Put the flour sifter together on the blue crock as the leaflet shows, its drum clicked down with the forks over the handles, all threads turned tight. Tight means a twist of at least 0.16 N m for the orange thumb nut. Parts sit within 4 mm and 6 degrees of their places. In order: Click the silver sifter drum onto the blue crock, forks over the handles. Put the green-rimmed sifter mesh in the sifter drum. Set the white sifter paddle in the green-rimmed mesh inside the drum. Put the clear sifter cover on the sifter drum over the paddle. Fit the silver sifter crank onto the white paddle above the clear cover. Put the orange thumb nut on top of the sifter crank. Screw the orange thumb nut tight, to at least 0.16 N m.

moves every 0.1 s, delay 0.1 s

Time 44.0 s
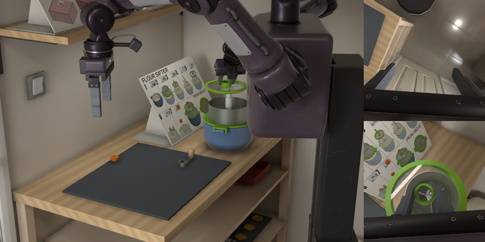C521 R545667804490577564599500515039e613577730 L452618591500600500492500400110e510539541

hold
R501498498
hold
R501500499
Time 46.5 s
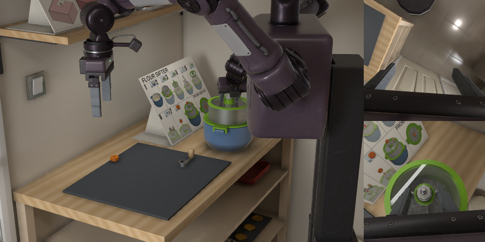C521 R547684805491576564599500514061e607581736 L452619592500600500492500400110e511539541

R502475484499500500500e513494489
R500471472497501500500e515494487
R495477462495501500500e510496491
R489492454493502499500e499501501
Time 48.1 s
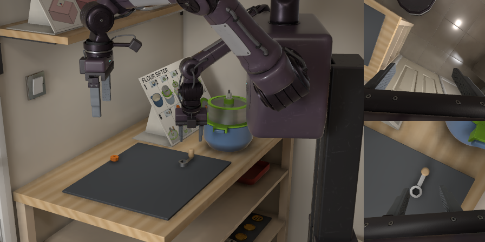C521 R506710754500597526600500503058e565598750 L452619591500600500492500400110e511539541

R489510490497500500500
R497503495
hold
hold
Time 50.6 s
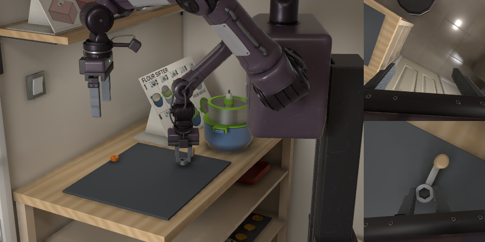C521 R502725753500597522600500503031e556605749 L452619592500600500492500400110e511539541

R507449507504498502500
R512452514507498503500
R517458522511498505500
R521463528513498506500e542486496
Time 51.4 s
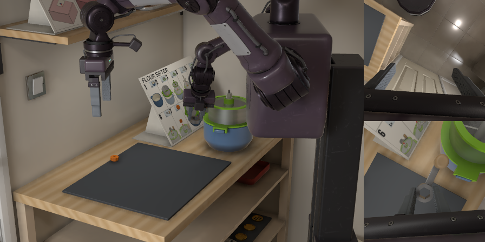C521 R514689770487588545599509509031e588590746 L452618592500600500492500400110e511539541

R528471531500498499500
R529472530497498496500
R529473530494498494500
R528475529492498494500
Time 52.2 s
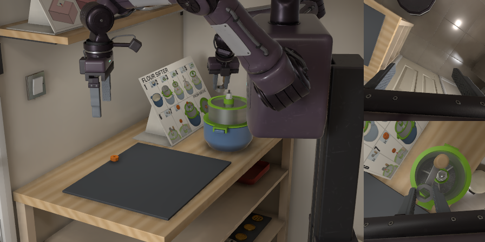C521 R539669796493594534599501516031e605582737 L452619591500600500492500400110e510539541

R518504516493499498500
R513508512495499499500
R508510506
R504509500
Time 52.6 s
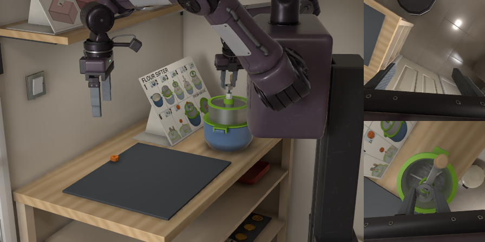C521 R546671804496597522598500518031e601582740 L452618591500600500492500400110e511539541

R501505498
hold
R501499499
hold
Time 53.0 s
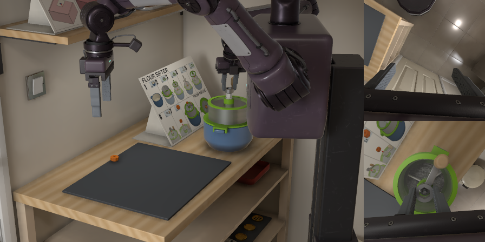C521 R547674805496597522598500518031e601583740 L452618591500600500492500400110e511539541

hold
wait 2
R502499499
R502501499
R501504499
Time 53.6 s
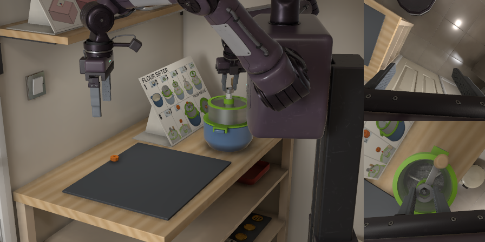C521 R547674805496597522598500517031e601583740 L452618591500600500492500400110e511539541

R501506499
R501508499
R501508498
R501507498
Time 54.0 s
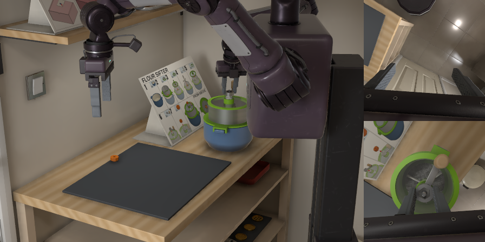C521 R547679805496597522598500517031e600583741 L452618591500600500492500400110e511539541

hold
R501500499
hold
hold
R501501499500501500511
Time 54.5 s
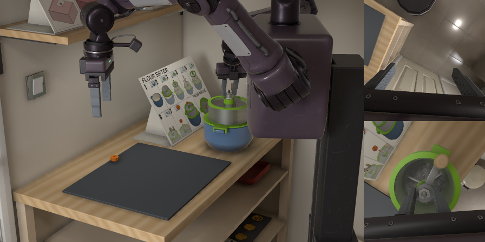C521 R547679805496597523598500517031e599583741 L452618591500600500492500400110e511539541

hold
hold
hold
hold
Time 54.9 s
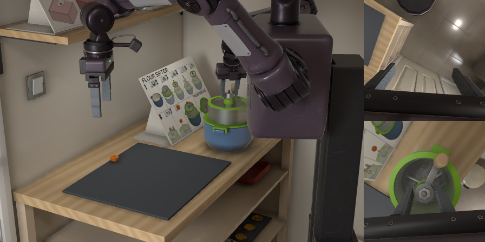C521 R547680805496597522599500517042e599584741 L452619591500600500492500400110e511539541

hold
R501496498
R501487498501499500500
R500478499503499500506e507498496
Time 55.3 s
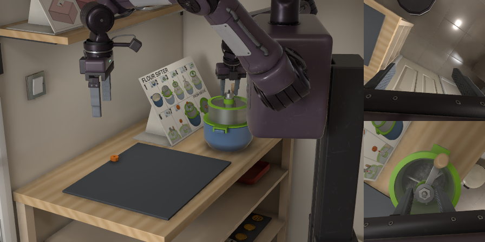C521 R547679805496597523599500517042e599584741 L452618591500600500492500400110e511539541

R494471498507499501500e510497494
R486470495510497502512e511497493
R474481490512494503500
R463494485513492503503
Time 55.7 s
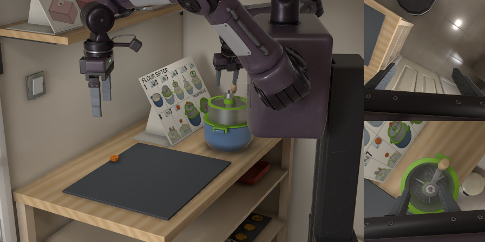C521 R542668804493594534598500521054e604582738 L452618591500600500492500400110e511539541

R456506482512490502500
R454513481509490501500
R454516480506490500500
R456518480503489500500e473512515
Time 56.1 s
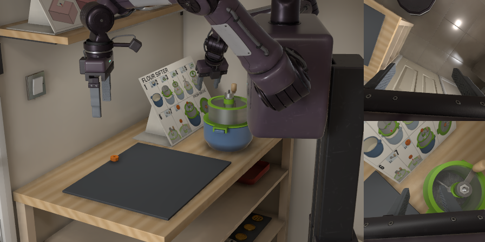C521 R522671796485587546594498534057e600583740 L452619591500600500492500400110e510539542

R458519479502489500500e470514515
R457519479502489500500e468512513
R458521478501489500500e465513513
R457521479501489500500e465514510
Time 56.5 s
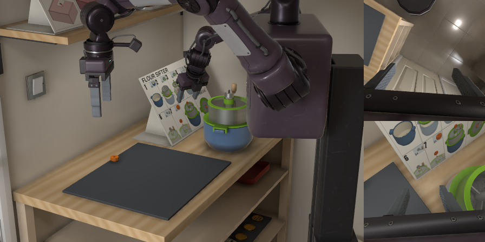C521 R503680788478586546587496549057e588588746 L452618591500600500492500400110e511539541

R456520479501490500500
R457521478500490500500
R457521479500489501500
R457521479500489501500
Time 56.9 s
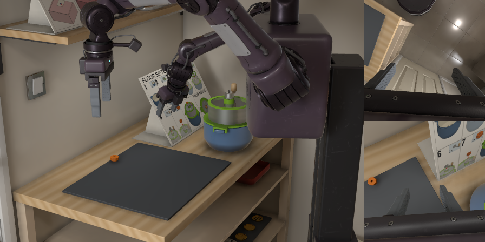C521 R483690779471586542578495563057e573594750 L452619591500600500492500400110e511539541

R458520478500489501500
R457520478500489502500
R457520479500489502500
R457521478500489502500
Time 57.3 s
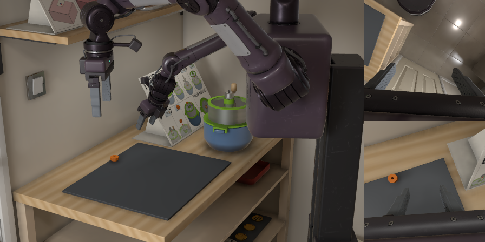C521 R461701769462586536565497576057e554603749 L452618591500600500492500400110e511539541

R458520478499490503500
R460518479499490503500e465515488
R470514484500492502500
R479507489500495502500
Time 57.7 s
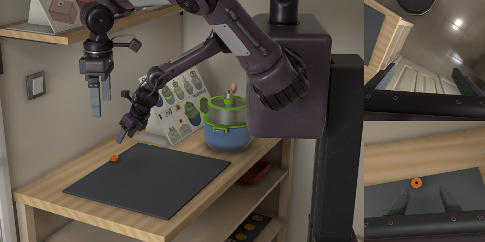C521 R445709762456585529554499584057e543609746 L452619591500600500492500400110e511539541

R491503494
hold
hold
hold
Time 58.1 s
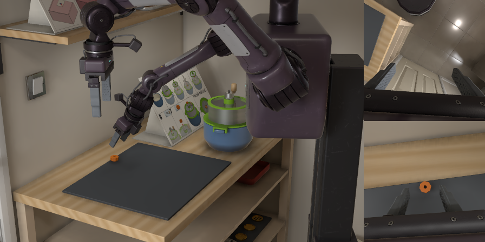C521 R441711760454584528552500586057e538611744 L452618591500600500492500400110e511539541

hold
R501499499
R500505500500499500497
R497514502500497500500
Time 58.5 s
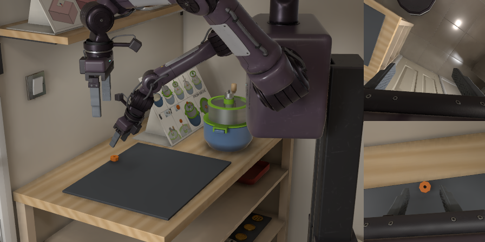C521 R441711760454584528552500586057e538611744 L452618591500600500492500400110e511539541

R494524503500496500500
R492532504500496500500
R492530504500496500500
R495520502500498501491
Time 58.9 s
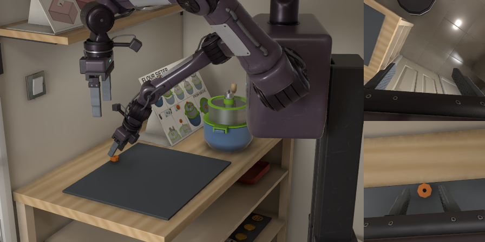C521 R438723762453585525547500588054e533617740 L452618591500600500492500400110e511539541

R498510500501499501460
R501504499501500500460
R502501499500500500469
hold
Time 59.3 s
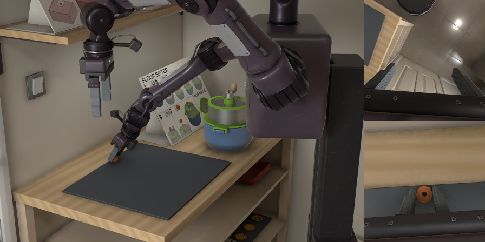C521 R436728763452584524545500589030e529621736 L453618591500600500492500400110e511539541

hold
hold
R501491499
R503479500500499500500
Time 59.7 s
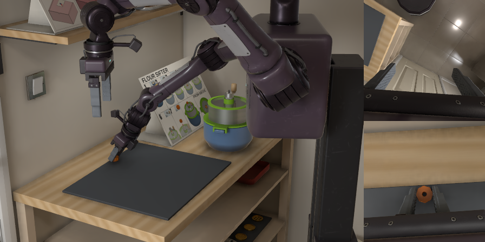C521 R437727763452584524545500589030e529621736 L452618591500600500492500400110e511539541

R509466503501497501500
R519459506502495502500
R531464511504494502500
R540471515505493503500
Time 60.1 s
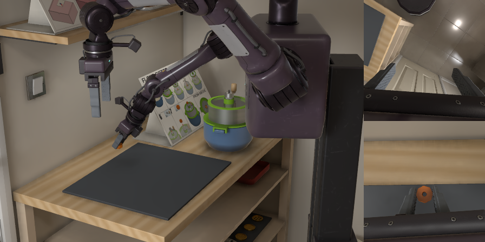C521 R442713765449583524541499591030e538613743 L452619591500600500492500400110e511539541

R543476516505493504500
R543478517505493503500
R542478517506493503500
R542477516506492503500
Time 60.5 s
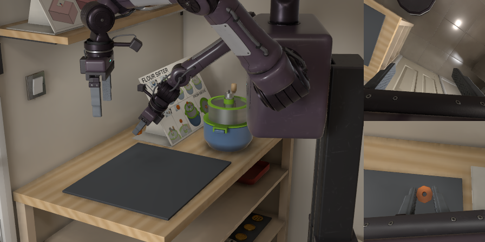C521 R463702774442578525530491595030e563600750 L452618591500600500492500400110e511539541

R543477516505492502500
R544477516504493502500
R544478516503493501500e536480494
R544478516502493499500e533483492
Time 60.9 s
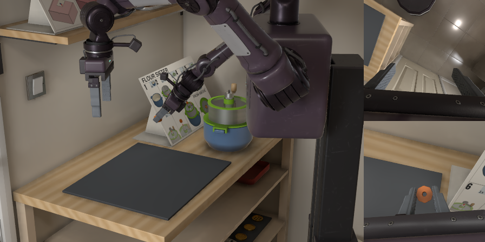C521 R479693780438575524521486597030e576592749 L452618591500600500492500400110e511539541

R543478515501493498500
R544479515500493497500
R544479515499493497500
R544478516498493497500
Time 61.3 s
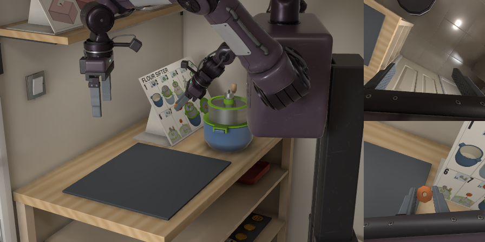C521 R501683788438577517508485598030e593581743 L452618591500600500492500400110e510539541

R545478515498493496500
R545479515498493495500e513485489
R544479515497493496500e510486490
R544481515497493496500e505488493
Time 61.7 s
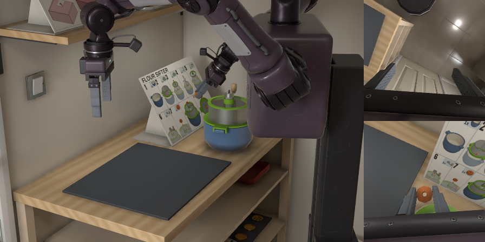C521 R520674795442581508497488599030e600573738 L452619591500600500492500400110e511539541

R542485514497494496500
R538491512496494497500
R535496510495495498500
R531499509495495498500
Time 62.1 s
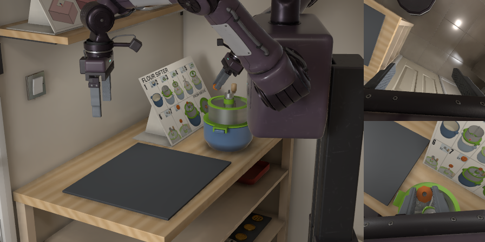C521 R535670800445584499488493599030e600570736 L452618591500600500492500400110e510539541

R525500508495496499500
R520501506496497499500
R512501502
hold
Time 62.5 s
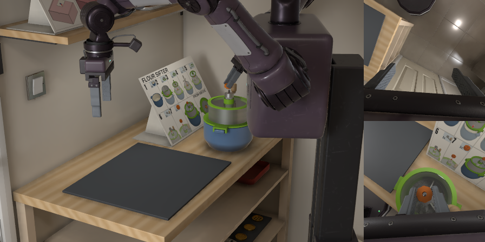C521 R545670804447584490483500598030e597571739 L452618592500600500492500400110e510539541

R501498498
hold
hold
hold
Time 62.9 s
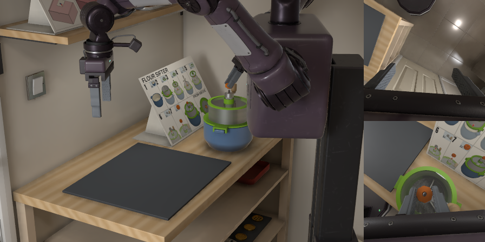C521 R545670804447584491483500599030e598571738 L452619591500600500492500400110e510539541

hold
R501500499
R501502499
R501505499
R501507499
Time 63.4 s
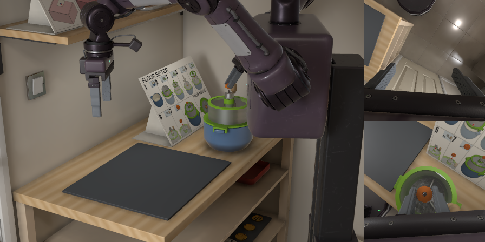C521 R545671804447584491483500599030e597572739 L452618591500600500492500400110e510539541

R501507499
R501504499
R501501499
hold
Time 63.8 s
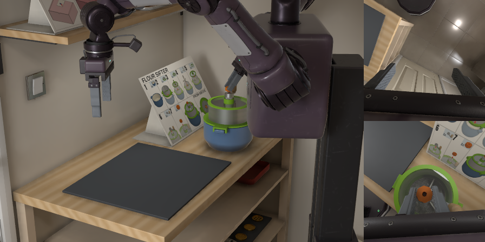C521 R545673804447584491483500598030e597573740 L452618591500600500492500400110e510539541

hold
R501501499500500500513
hold
hold
hold
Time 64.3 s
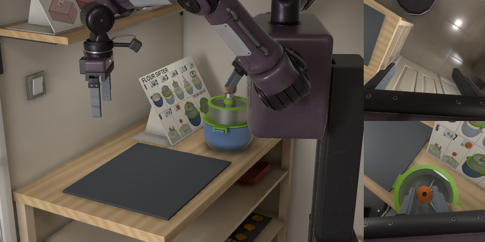C521 R545673804447584491483500598030e597573740 L452619591500600500492500400110e510539542

hold
hold
R501498498501500497500
R502500498502500492500
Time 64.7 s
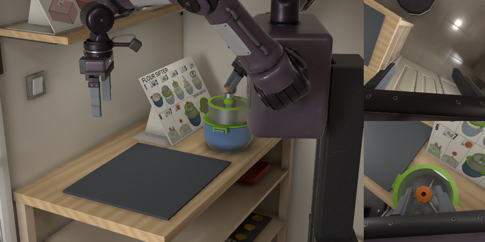C521 R545674804447584491483500598043e597573740 L452618592500600500492500400110e510539541

R502501499502500488500
R502501499502500485500
R502501499503500483500
R502501499503500483500
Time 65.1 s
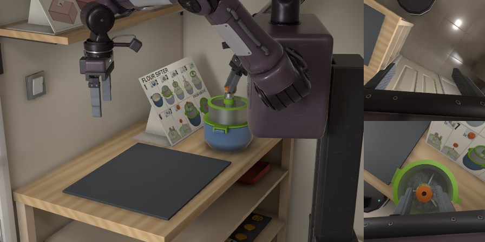C521 R546675804465593494483500599043e588567741 L452618591500600500492500400110e510539541

R503501498503500484500e478495505
R503500499503500484500
R503499499503500485500
R503500499503500486500
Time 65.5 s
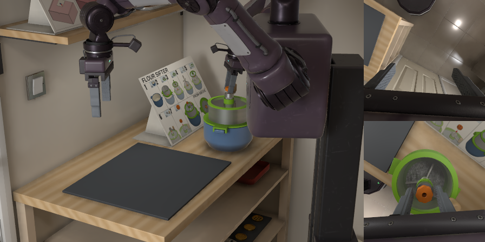C521 R546675804489599498483500599043e579564742 L452618591500600500492500400110e511539541

R502500498502495491494
R501499498501487496500
R501498499501481499484
R502498499500479500500
